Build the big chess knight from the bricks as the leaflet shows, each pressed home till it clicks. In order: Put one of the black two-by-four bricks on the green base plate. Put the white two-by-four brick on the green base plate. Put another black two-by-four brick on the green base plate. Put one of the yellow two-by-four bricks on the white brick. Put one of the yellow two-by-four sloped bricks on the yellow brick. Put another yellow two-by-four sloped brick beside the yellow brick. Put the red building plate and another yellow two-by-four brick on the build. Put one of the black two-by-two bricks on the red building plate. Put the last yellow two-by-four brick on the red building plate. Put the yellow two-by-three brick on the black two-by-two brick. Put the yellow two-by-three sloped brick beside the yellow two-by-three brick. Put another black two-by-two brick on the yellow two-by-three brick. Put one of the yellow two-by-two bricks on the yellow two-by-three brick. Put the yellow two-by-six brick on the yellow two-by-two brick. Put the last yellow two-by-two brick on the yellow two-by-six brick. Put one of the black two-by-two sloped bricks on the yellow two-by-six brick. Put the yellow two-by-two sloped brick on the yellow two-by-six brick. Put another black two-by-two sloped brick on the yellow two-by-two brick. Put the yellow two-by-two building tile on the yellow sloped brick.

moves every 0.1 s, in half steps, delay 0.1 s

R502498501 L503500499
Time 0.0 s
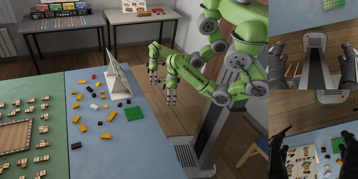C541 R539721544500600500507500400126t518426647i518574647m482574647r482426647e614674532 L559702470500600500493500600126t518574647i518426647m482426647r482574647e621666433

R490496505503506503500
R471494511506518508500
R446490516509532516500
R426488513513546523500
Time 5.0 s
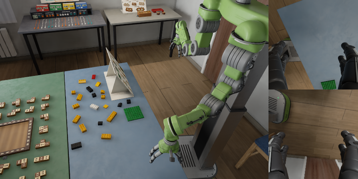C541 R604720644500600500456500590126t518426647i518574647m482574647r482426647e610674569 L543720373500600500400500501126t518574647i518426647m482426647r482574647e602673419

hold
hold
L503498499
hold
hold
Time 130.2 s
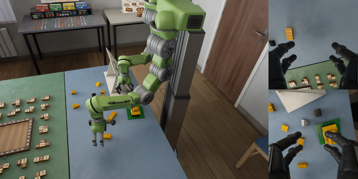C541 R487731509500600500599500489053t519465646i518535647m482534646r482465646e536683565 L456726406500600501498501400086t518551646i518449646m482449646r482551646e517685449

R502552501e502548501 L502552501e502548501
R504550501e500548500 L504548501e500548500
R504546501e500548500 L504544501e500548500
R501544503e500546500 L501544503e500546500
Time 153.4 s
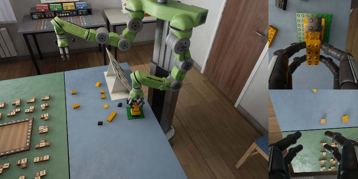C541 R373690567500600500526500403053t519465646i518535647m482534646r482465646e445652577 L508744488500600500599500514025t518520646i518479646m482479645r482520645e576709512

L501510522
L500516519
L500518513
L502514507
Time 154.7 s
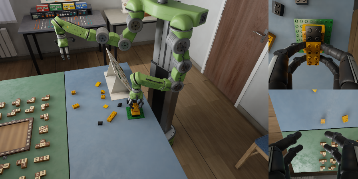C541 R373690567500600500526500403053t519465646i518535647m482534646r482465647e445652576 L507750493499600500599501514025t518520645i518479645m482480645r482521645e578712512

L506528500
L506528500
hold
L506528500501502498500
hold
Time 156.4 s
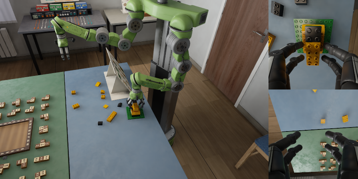C541 R372690567501600500526500403058t519463647i518537647m482538647r482463646e445652577 L508750493500600500599500513051t518533646i518467646m482467646r482532646e578712512

R509512486500498500500 L504484501
R513534468500494500500 L503464499
R521562444500490500500 L496446488500498500500
R525582424500488500500 L487436475500494500500
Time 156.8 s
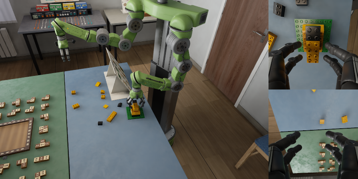C541 R374695563501600500528500404059t519463647i518537647m482538647r482462646e447658574 L508745492499600500599501513054t518534647i518465647m482465647r482535647e577709512

R529592415499486502500 L474446445500486500500
R529594413499486502500 L462466411500478500500
R529596413499486502500e526548467 L457484389500472500500
R529596413500486500500 L460490381497468501500
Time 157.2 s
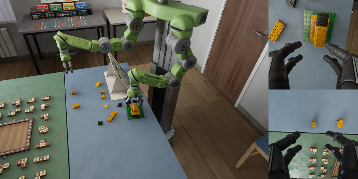C541 R379714546500600500537500407059t519463647i518537647m482538647r482462646e451671567 L502736479501600501597499524054t518534647i518465647m482465647r482535647e565701507

R531596413499486502500 L471494379497466501500
R529594413499486502500 L486498379497464501500
R531592415497486501500 L507498380497460501500
R530592417497486501500 L523500381497458503500
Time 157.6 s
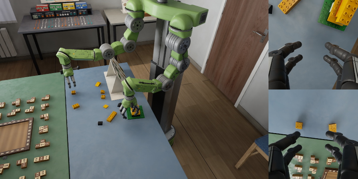C541 R384735527501600501547501412059t519463647i518537647m482538647r482462646e454679559 L496736454501600501588499548054t518534647i518465647m482465647r482535647e552700496

R528590423497488503500 L546502389497458501500
R524584428499490502500 L563504399497458501500
R519570443499492502500 L582506412496460501500
R513550460497494501500 L597506425496462501500
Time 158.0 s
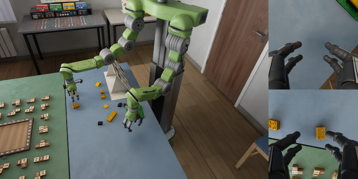C541 R390753511501600501554501416059t519463647i518537647m482538647r482462646e454682552 L506737432500600501570499572054t518534647i518465647m482465647r482535647e552701488

R508528482497496503500 L606506441498464499500
L611506451498466499500
R501500503 L612508462498470499500
L605510470498474499500
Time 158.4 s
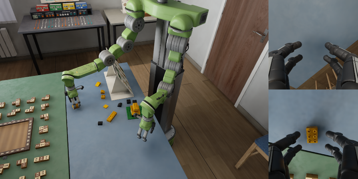C541 R391759507499600500556501417059t519463647i518537647m482538647r482462646e454683550 L528739420499600501550500587054t518534647i518465647m482465647r482535647e559703486

L585510480499480497500
L561510487499486497500
L534504494
L513500500
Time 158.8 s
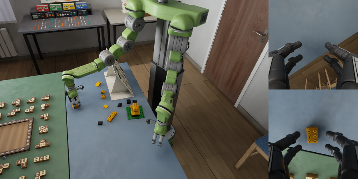C541 R391759507499600500556500417059t519463647i518537647m482538647r482462646e454683550 L544741415500600500538500593054t518534647i518465647m482465647r482535647e562704486

hold
hold
Le500462506
Le500462506
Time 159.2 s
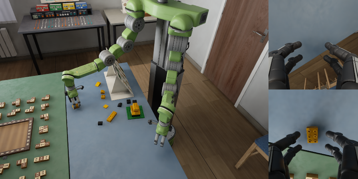C541 R391759508499600500556500417059t519463647i518537647m482538647r482462646e454683550 L544741415500600500538500593054t518534647i518465647m482465647r482535647e562704486

hold
R501498503 L499500502
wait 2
R501500503 Le500462506
Le500462506
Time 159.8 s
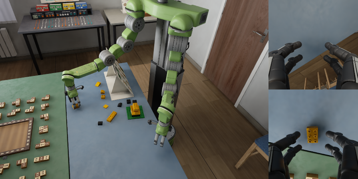C541 R391759508499600500556500417059t519463647i518537647m482538647r482462646e454683551 L544741415500600500538500592054t518534647i518465647m482465647r482535647e562704486

hold
hold
R501516504501498498500t500505500i500496500m500495500r500504500
R501534504t500510500i500490500m500490500r500510500
R501538504t500512500i500488500m500488500r500512500
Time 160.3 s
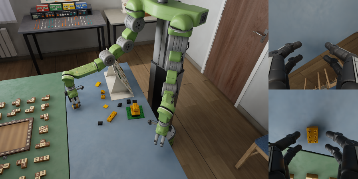C541 R391761508500600501556500417055t519465647i518536647m482536647r482463647e453683550 L544741415500600500538500592054t518534647i518465647m482465647r482535647e562704486

R501528503t500513500i500488500m500487500r500512500
R501514503497500501500t500506500i500495500m500494500r500510500
Rt500505500i500495500m500494500r500505500
Rt500502499i500498500m500497499r500501500
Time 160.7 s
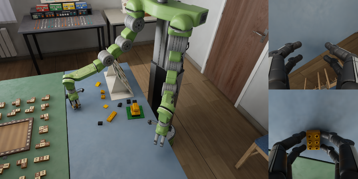C541 R390767508500600500556500417031t519478647i518525647m482524647r482477647e453684550 L544741415500600500538500592054t518534647i518465647m482465647r482535647e562704486

Rt500508497i500490497m500489496r500508497
Rt499513495i500482494m500482493r500516494
Rt499514495i500481493m500481493r500519493
R501496503t500517494i500477492m500478492r500522492
